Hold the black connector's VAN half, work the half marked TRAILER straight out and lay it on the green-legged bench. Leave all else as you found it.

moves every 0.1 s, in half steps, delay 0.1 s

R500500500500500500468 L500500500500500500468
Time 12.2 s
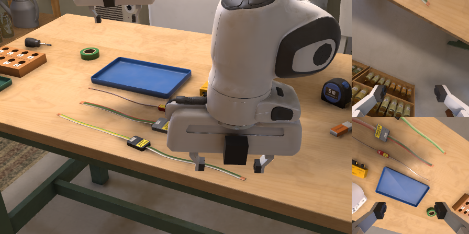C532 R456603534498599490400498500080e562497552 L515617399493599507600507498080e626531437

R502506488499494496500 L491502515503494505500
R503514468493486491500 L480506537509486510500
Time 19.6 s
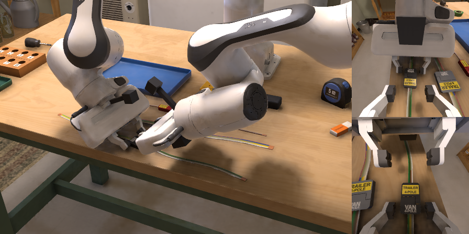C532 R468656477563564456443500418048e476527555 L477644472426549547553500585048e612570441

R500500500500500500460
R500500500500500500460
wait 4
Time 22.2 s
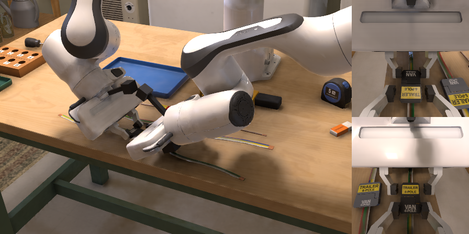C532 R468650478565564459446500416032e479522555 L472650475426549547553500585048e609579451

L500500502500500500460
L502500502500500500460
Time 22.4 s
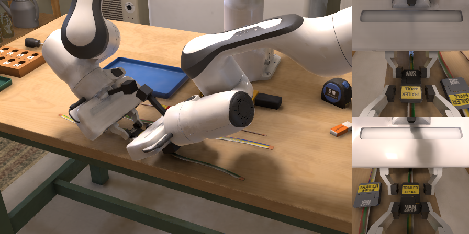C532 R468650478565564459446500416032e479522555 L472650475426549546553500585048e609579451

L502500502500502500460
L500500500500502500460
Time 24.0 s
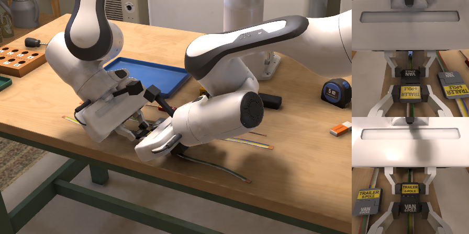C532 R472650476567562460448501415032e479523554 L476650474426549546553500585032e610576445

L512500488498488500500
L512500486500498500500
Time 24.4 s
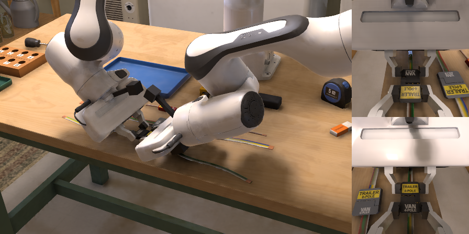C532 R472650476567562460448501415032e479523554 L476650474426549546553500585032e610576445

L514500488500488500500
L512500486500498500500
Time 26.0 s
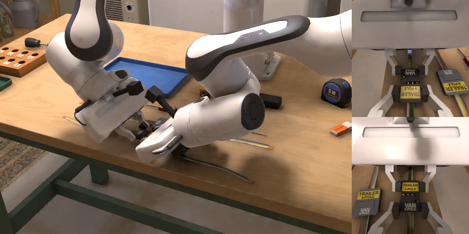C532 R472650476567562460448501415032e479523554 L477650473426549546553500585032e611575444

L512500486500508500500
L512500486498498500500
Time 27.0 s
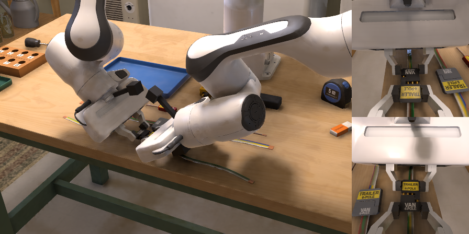C532 R472650476568562460448501414032e479523554 L477650473427549547554500584032e611575443

L510500488500494498500
L510500488500492498500
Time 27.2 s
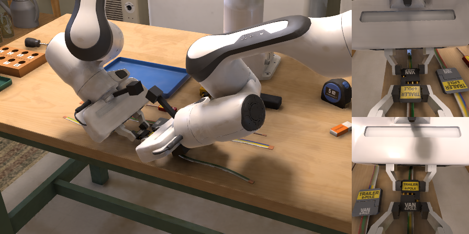C532 R472650476567562460448501414032e479523554 L477650473426549547554500584032e611575443

L511500486500504500500
L511500484500514500500
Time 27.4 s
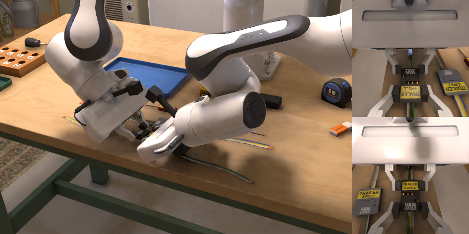C532 R472650476567562460448501414032e479523554 L477650473426549545552500585032e611575444

L512500486498502500500
L514500488498486500500
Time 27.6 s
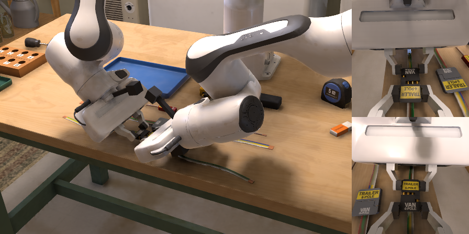C532 R472650476567562459448501415032e479523555 L477650473428549549556500583032e611575444

L512502486500492500500
L512502486500506498500
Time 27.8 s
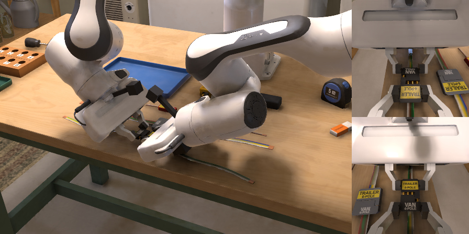C532 R472650476567562460449501414032e479523554 L477650473425549544551500586032e611575444

L512500486
hold
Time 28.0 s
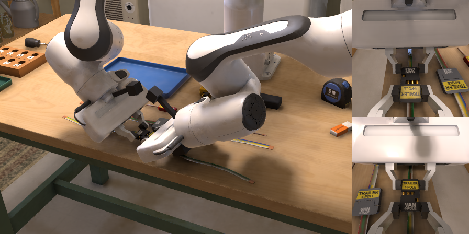C532 R472650476567562460448501415032e479523554 L477650473427549547554500584032e611575443

hold
hold
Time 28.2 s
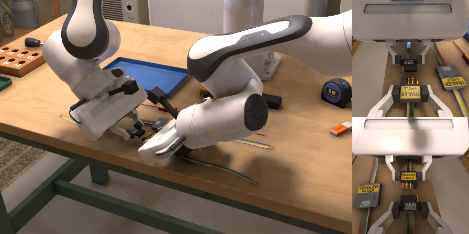C532 R468650478565564459447500415032e479522555 L479651471427550546553500585032e611574442

hold
hold
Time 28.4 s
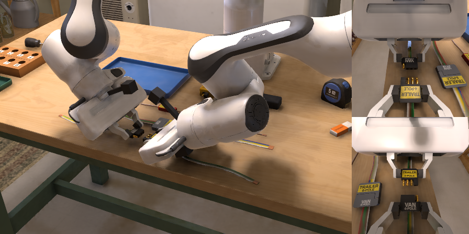C532 R468650477565564459447500415032e479522555 L479650472427550547554500584032e611573441

hold
R500510500500502500500 L515504496497500495500
R500520500500504500500 L529508495494500489500
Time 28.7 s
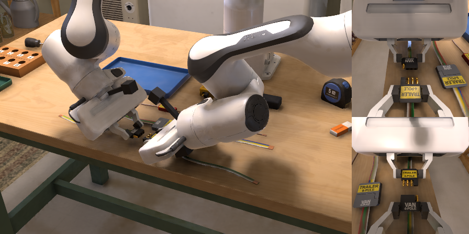C532 R468650477565564459447500415032e479522555 L479650471427550547554500584032e611573441

R500526502500506500500 L532518493490500486500
R500524502500506500500 L525528494490500486500
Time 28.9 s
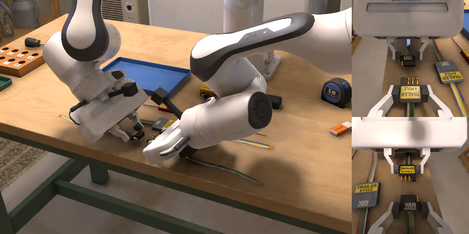C532 R468652477565563458446500416032e478524555 L482651471429553546554500584032e612570440

R500518500500506500500 L515524496494500489500
R500510498 L504512499497500493500
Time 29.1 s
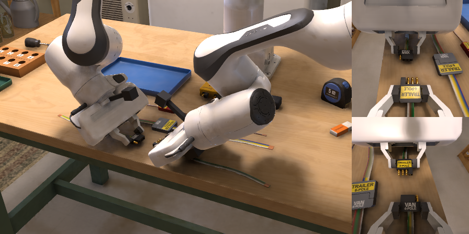C532 R468655478564563457444500417032e477526555 L485654470432558544554500584032e612568441

R500504500 L500504500
L500504500498498500500
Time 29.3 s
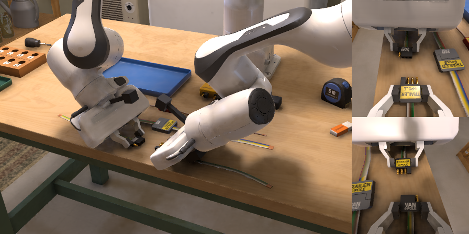C532 R468656477563563455442500418032e476526555 L485656470433561543554499584032e611567443

L500502498
hold
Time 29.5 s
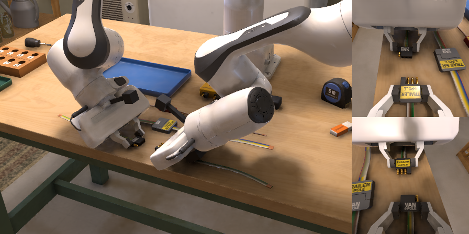C532 R468656477563563455442500418032e476526555 L485656470433561542553500585032e611567444

hold
R500500500
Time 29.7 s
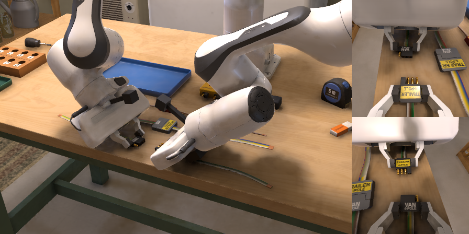C532 R468656477563564456442500418032e476526555 L486656470433562542553500585032e611567444

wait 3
R500500500500500500512 L500500500500500500512
hold
hold
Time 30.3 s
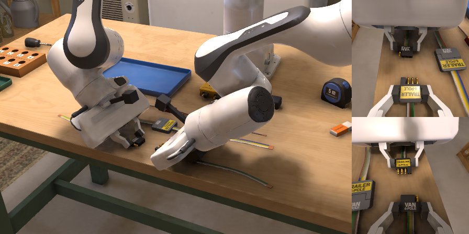C532 R468656477563564456442500418032e476526555 L486656470433562542553500585034e611567444

hold
hold
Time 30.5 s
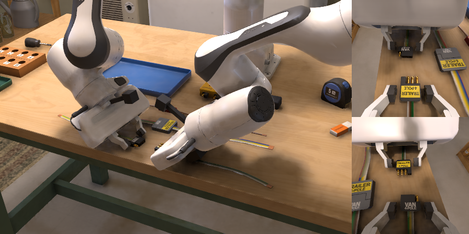C532 R468656477563564456442500418044e476526555 L486656470433562542553500585044e611567444

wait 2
R500492502502500502500 L502492500
R497480504503500505500 L504478499497500495500
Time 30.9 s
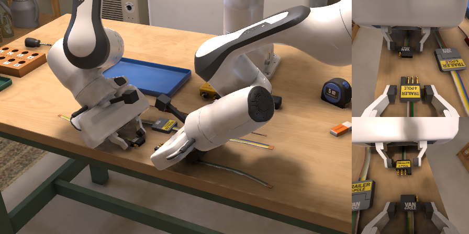C532 R468656478563564456442500418044e476526555 L486656470433562542553500585044e611567444

R493460505505500509500 L509458495493502491500
R490444511508500512500 L517440495492502487500
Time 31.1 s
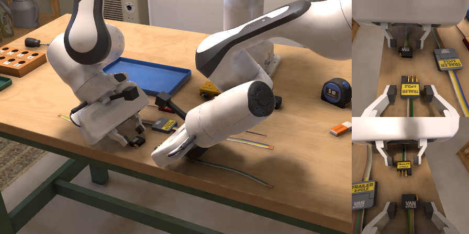C532 R468653478561566456442500418044e478524555 L486653470435564541553500585044e611564444

R487436518510500514500 L527434486490500484500
R486438524510500514500 L533434485489500482500
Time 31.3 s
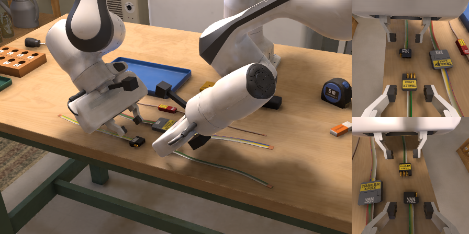C532 R467646479558570459442500419044e483518555 L489646469438568539554500584044e612556446

R486444526510498514500 L537442482489500482500
R485450528510498512500 L539448482490500484500
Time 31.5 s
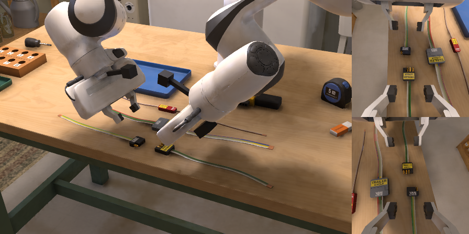C532 R465639482554575461442499419044e490511555 L493639467443574536554500584044e615546450

R486458526509500510500 L539460484490500486500
R486464524507500509500 L535468488492500488500
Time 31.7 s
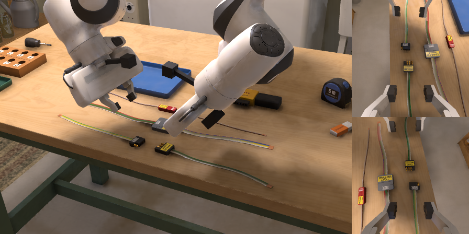C532 R463634486550578464442500418044e497507555 L497634465447578534553500585044e618537452

R493480515 L521480493495500491500
hold
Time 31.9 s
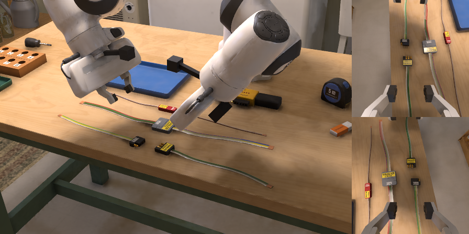C532 R462630488548581466442500419044e502504556 L500631464449580532553500585044e621532454

R500500500
hold
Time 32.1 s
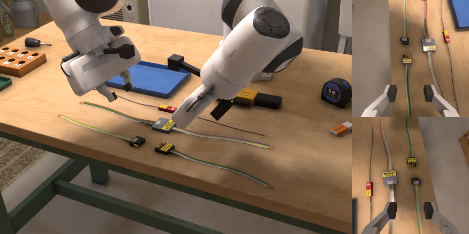C532 R462630488548581466442500418044e503503556 L501630464451581532553500585044e621530455

hold
hold
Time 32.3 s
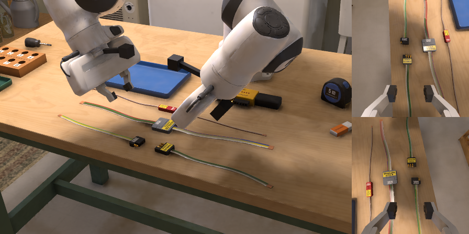C532 R462630488548581466442500418044e503503556 L501630464451581531553500585044e621531455

hold
hold
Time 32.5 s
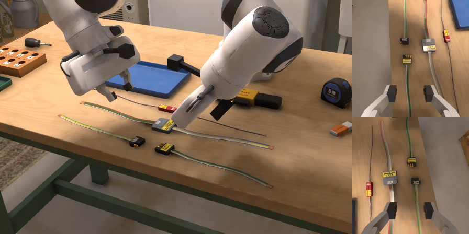C532 R462630488548581466442500418044e503503556 L501630464451581531553500585044e621531455

hold
hold
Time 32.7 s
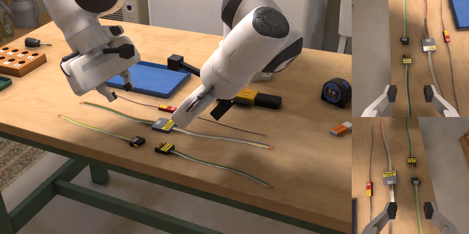C532 R462630488548581466442500418044e503503556 L501630464451581531553500585044e621531455

hold
hold
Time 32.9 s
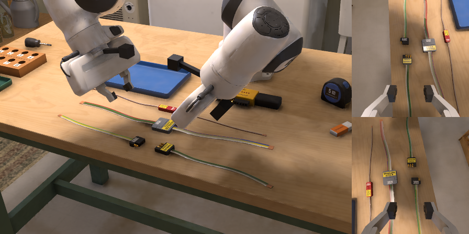C532 R462630488548581466442500418044e503503556 L501630464451581531553500585044e621531455

done
